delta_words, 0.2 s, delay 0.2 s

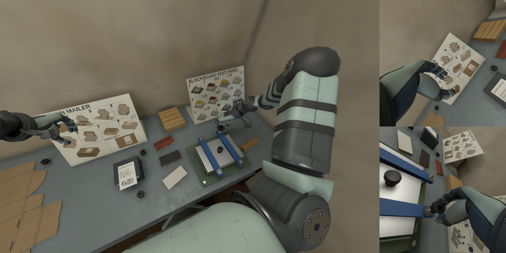R 176 564 423, 0 100 -1, -98 0 17, 25, tips 14 20 104, 21 59 105, 5 57 105, -8 36 47. L -391 346 227, 0 100 1, 23 1 -97, 36, tips 12 -15 104, 20 -63 105, 6 -63 105, -8 -34 55. Base. Head -23 53. Camera 695, 0 80 60, 100 0 0

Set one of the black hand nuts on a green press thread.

R right 1 down 11 tipaway 0 close 15t502518495i497489497m500493498r500500500 L right 0 close 1t500500500m500500500r500500500 B500500500
